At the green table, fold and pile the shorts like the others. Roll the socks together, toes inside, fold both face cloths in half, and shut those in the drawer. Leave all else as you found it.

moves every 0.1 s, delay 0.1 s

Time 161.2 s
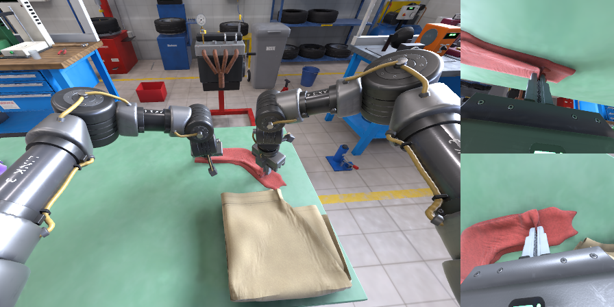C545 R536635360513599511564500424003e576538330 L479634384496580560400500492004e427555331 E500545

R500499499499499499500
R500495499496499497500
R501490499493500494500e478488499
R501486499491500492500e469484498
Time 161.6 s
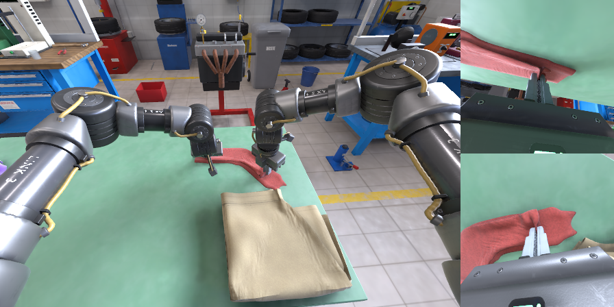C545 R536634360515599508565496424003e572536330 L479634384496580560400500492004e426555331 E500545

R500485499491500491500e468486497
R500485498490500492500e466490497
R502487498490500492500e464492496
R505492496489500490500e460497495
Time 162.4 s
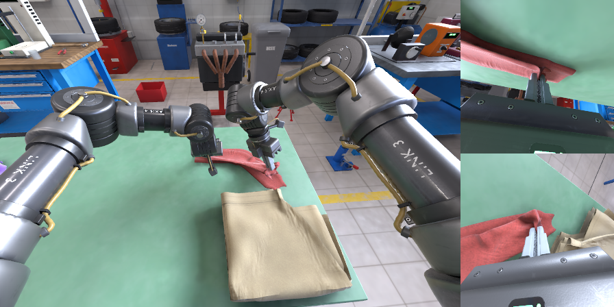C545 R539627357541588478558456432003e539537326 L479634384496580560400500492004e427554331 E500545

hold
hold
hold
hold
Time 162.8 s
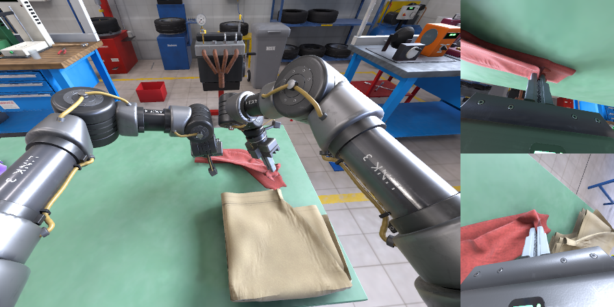C545 R540627356545585474556450434003e536538326 L479634384496580560400500492004e426554332 E500545

hold
hold
hold
R500505501
R498510503 L500501500
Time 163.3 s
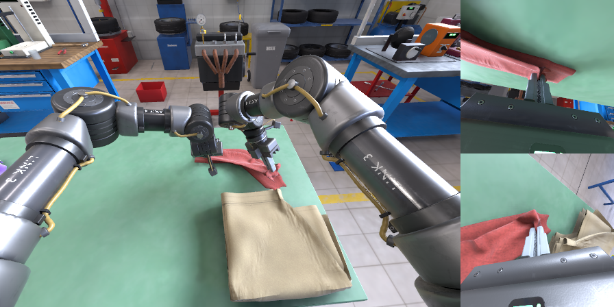C545 R540627356545586474556450434003e536539326 L479634384496580560400500492004e427554331 E500545

R497514504
R497514504501500500500e498520502
R498512503505500504500 L500501500
R497510504510500508500
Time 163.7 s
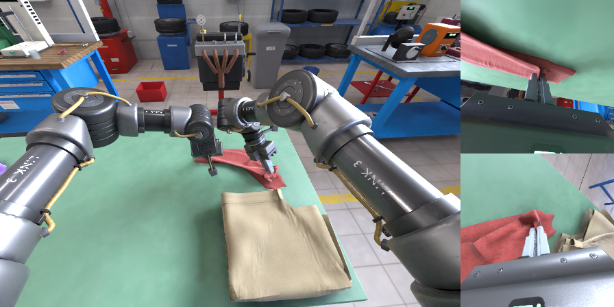C545 R539633358544586475557451433003e537545327 L479634384496580560400500492004e427555331 E500545

R496507506514500512500 L501502500
R495507505514500513500
R495505504514500513500 L500502500
R496504503514500512500 L499502500
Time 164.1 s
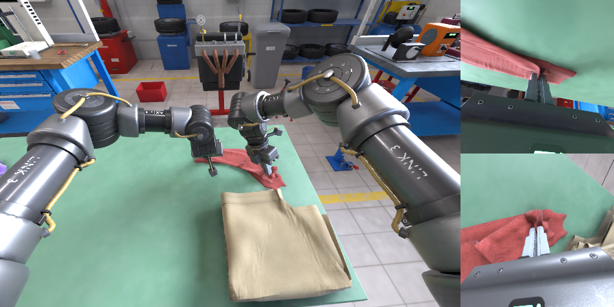C545 R537636360530595492563474427003e557538330 L479635384496580560400500492004e427555332 E500545

R498502502514500512500 L499503500
R499502501513500512513 L500502500500500500513
R502502497508500508500 L497502499
R505501494503500503523 L494501499500500500523
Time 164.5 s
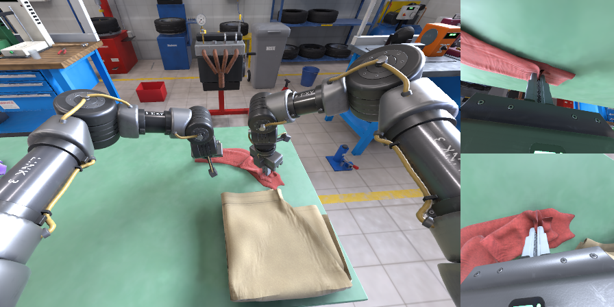C545 R536637360514598510565498424003e573536330 L479636384496580560400500492004e426556332 E500545

R505501494 L492501500e495495499
R504501495500500500533 L493500500500500500515e496496501
R504501495 L494500499
R504500496500500500517 L495500499500500500510
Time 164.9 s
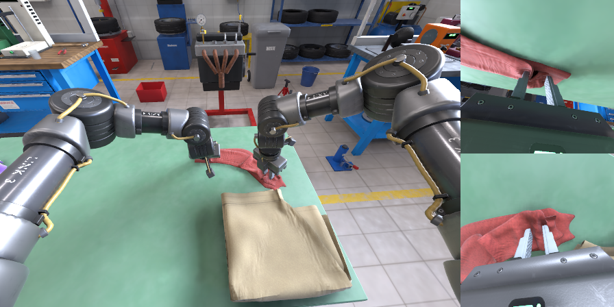C545 R538637358513598511565500424036e576536329 L476636384496580560400500492036e424555331 E500545

R504500496 L495499500
R503500496 L495500500
R502500497
L499500500
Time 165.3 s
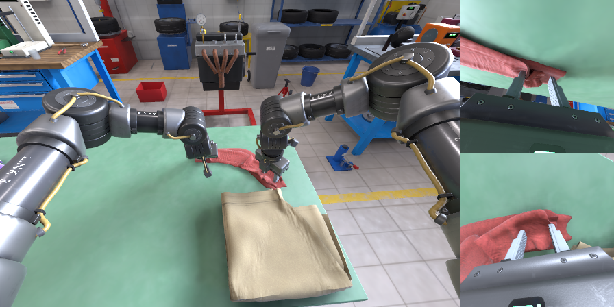C545 R540637356513598512565500424046e578536329 L474636384496580560400500492046e422555331 E500545

hold
hold
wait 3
R500502500 L500495500
R500503500 L500490500
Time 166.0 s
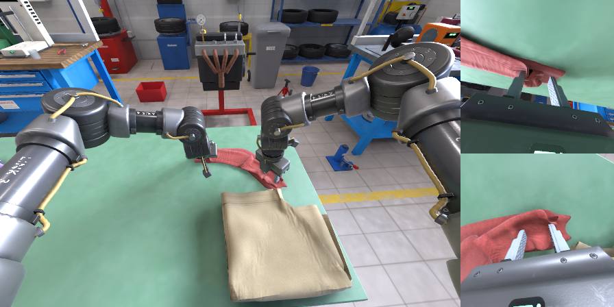C545 R540637356513598511565500424046e578536329 L474636384496580560400500492046e422554331 E500545

L500487500
R501502499500500500494 L500488500
L500488500
R501502499500500500490 L499488499499500500503
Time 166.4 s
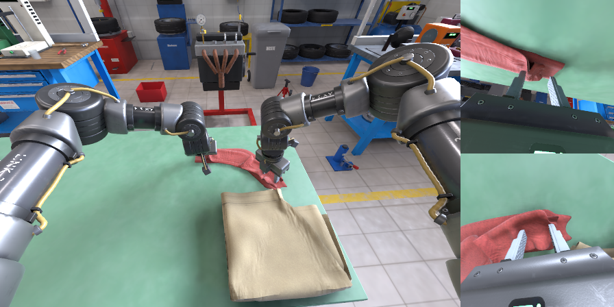C545 R540638356513598512565500424045e578536329 L474631384496580560400500492046e422551331 E500545

R501502499 L496487496498500500500
R501502499500500500492 L493485492497500500504
R501502499 L491484490496500500500e493479497
R501502499499500500494 L490484489496500500500e494474496
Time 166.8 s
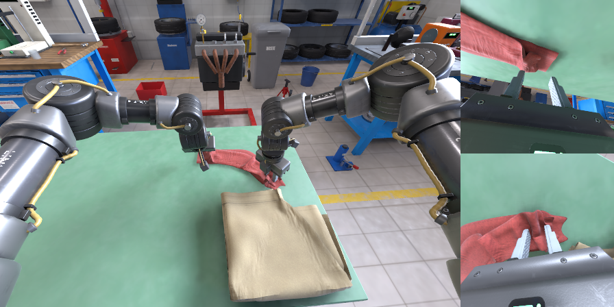C545 R540637356513598512565500424028e578536329 L472626382496581559400500493050e420548330 E500545

L491484490496500500500e493475495
R502502499500500500495 L491485489495500500504e493479495
L490484490495500500500e491479494
R501502499500500500491 L490484490496500500500e491478493
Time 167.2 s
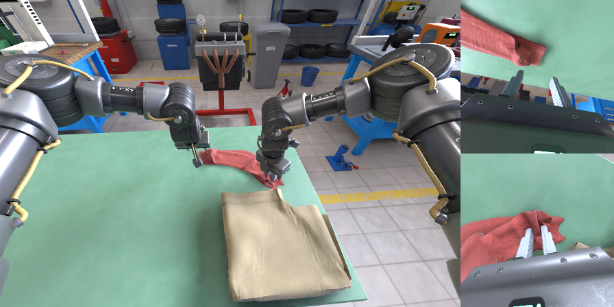C545 R540638356513598511565500424018e578536329 L468619377496585553400500493054e416536328 E500545

R502502498500500500491 L491484489496500500500e491480493
R502502498500500500495 L491484489495500500504e492479492
R502502498 L491484490495500500500e491481492
L491484490496500500500
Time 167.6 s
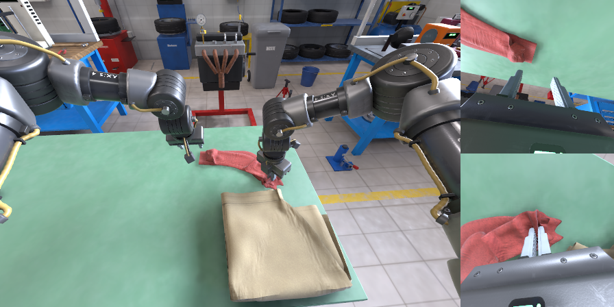C545 R540638355513598512565500424005e579536329 L464612373496588548400500493058e412527325 E500545

L491484489496500499500
L491485490496500499500e491484491
L495490494497500500500e496486494
L498496498498500500503
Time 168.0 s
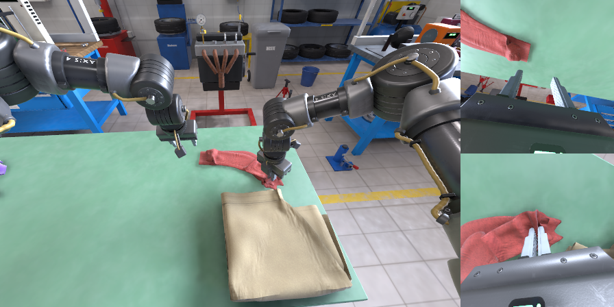C545 R541638355513598512565500424005e579536329 L460606369497590543400500493058e409522321 E500545

hold
hold
hold
hold
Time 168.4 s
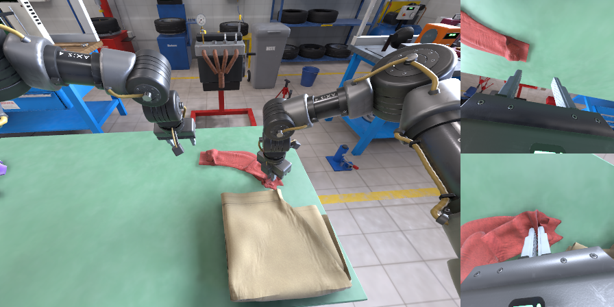C545 R541638355513598512565500424005e579536329 L460606368497591542400500493061e408522321 E500545

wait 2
R499496501
R496490502
R494485502
R494484502e495486497 L500500499
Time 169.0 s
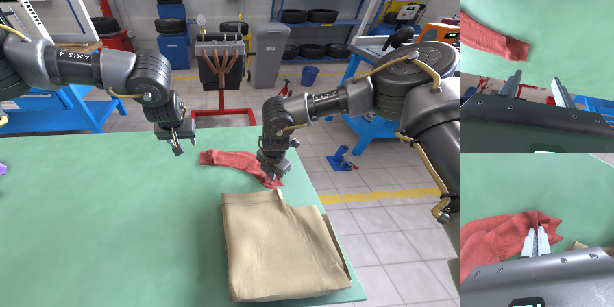C545 R539636355513599511565500424005e578534329 L460606368497591542400500493061e408522321 E500545

R494484502
R494484502500501500500
R492480503499503502500
R488477504497506503500
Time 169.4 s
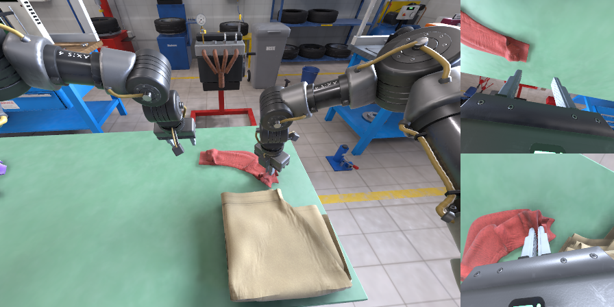C545 R537628356513599511564500423005e576528327 L460606368497591542400500493061e408522321 E500545

R487474504497507504500
R486474504497508504500
R486474504498508504500
R486474504498508504500
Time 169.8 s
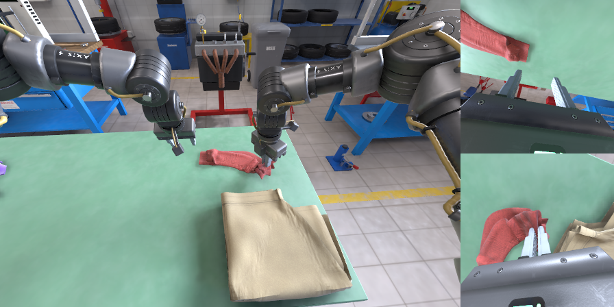C545 R532618358508599506556500417005e575524326 L460606368497591542400500493061e408522321 E500545

R487474504497508504500
R487474504497507504500 L500500500
R486473504497508504500e492486495
R487476504498508504500e491484494
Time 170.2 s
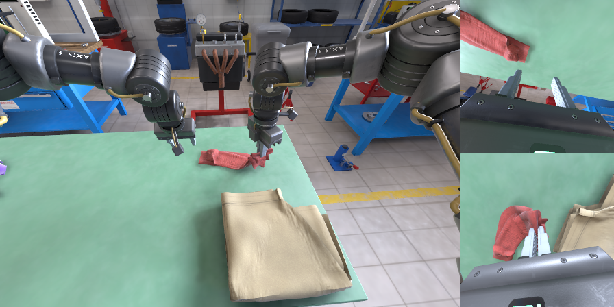C545 R526607360503600502547500412005e572519324 L460606368497591542400500493061e408522321 E500545

R492484503
R497494501
hold
hold
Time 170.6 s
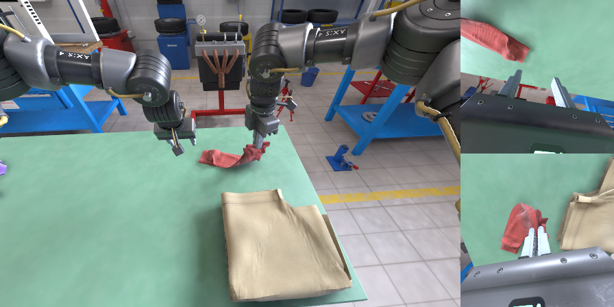C545 R523602361500600500541500409005e570516323 L460606368497591542400500493061e408522321 E500545

hold
hold
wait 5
R498496499500502500500 L499497497496497496500
R497492498500503500500 L498493495491494491500
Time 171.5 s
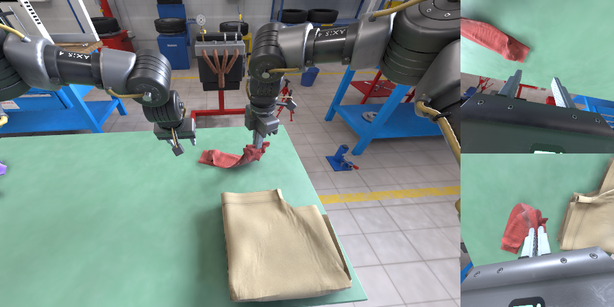C545 R523602361500600500541500409005e570516323 L460606368498591542400501493061e407522321 E500545

R496490497500504500500 L497491494489493488500
R495490497499504500500 L496491493489493487500
R495490497499503500500 L497492493489493487500
R496490498500503500500e496490495 L497491494489493488500
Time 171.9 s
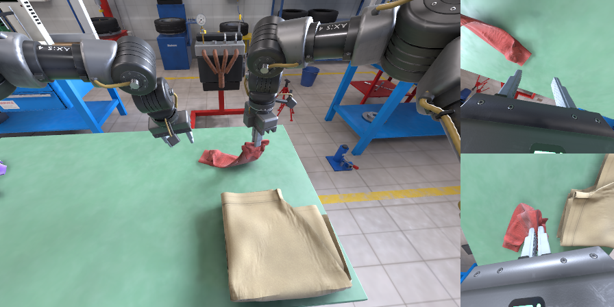C545 R522598360500600500537500407005e569514323 L459603366508595529402513483061e401523319 E500545

R497490498500504500500e496487493 L498491494488493488500
R496490497500504500500e497488493 L498491494488492488500
R496490497500503500500 L497491494489492488500
R495490498500503500500 L497490494489493488500
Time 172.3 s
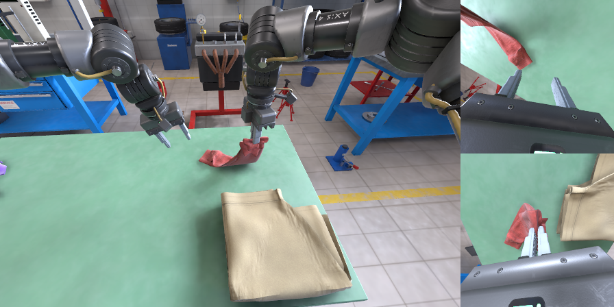C545 R520594359500600500532500405005e567509320 L458599363524596514410527467061e392526316 E500545

R496490498500503500500 L497491494489493488500
R496490497500504500500 L498490494489493488500
R496490497500504500500 L498490494489493488500
R496490498500503500500e496490494 L498489494489493487500
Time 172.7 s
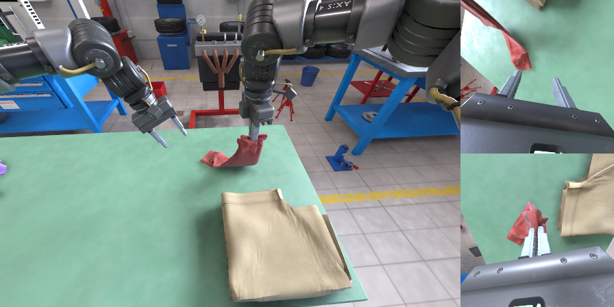C545 R518590357500600500528500404005e566507319 L457594361540592502419536454061e386529313 E500545

R496490498500503500500e495489493 L498490494488493488500
R496490497500503500500e495489493 L497489495488493488500
R496490497500504500500 L498489495489493488500
R497490498500504500500 L498489495489493488500
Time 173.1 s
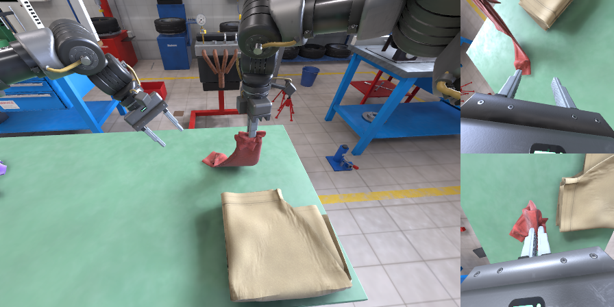C545 R516586357500600500524500403005e564503316 L455590358555583492431540439061e380534311 E500545

R496490498500504500500 L503490495489493488500
R496491498500503500500 L508491495489493487500
R496491497500503500500 L511491496489493487500
R496490497500503500500 L510492496489493488500
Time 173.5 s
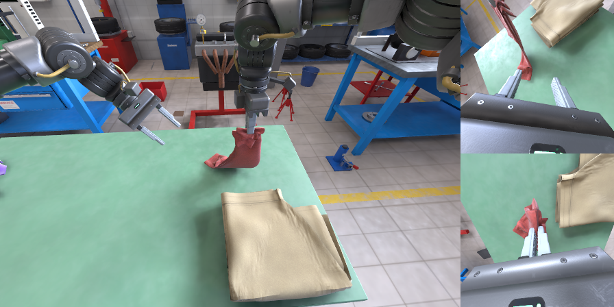C545 R515582356500600500519500402005e563502315 L457587357568572487444541428061e377539309 E500545

R496489497500503500500 L511491496489493488500
R496490497500504500500 L511491495489493487500
R496490497500504500500 L510491496489493488500
R496490498500504500500e495491493 L510491496488493488500
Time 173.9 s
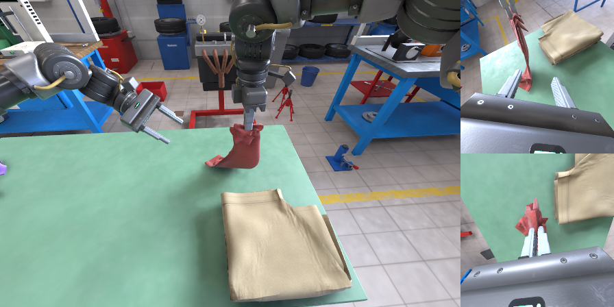C545 R513578355500600500514500401005e561500313 L462583355583554485460537416061e372550307 E500545

R496490498500503500500e494489491 L510490497489493487500
R496490498500503500500e494491492 L510490496489493487500
R496491497500503500500e495494494 L509490496489493488500
R496490497500504500500 L510490497489493488500
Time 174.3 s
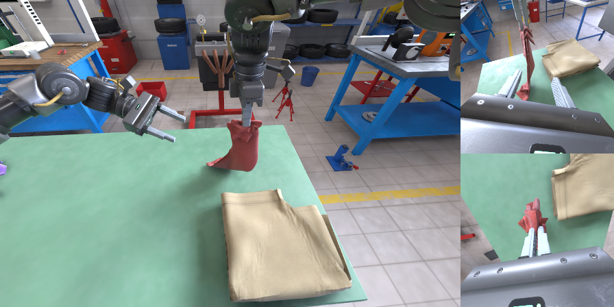C545 R511574354500600500510500401005e558496310 L466579354592537486475528407061e369560304 E500545

R497490498500504500500 L510491498488492487500
R496490498500503500500 L509490498489492487500e493525490
R496490497500503500500 L508490497489493488500
R496490497500504500500 L508490497489493488500
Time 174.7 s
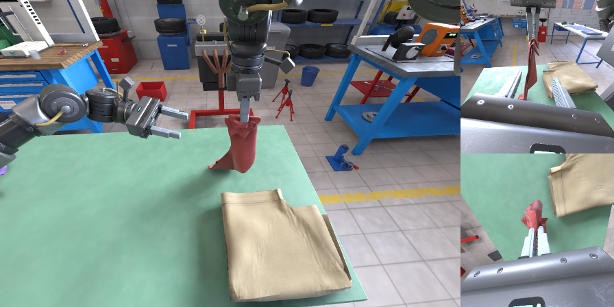C545 R509570353500600500505500400005e556494308 L469574353598519492489515402061e367571300 E500545

R496490497500504500500 L509491497489493487500
R496491498500503500500e495493493 L508491498490493488500
Re497494494 L505494499493496492500
hold
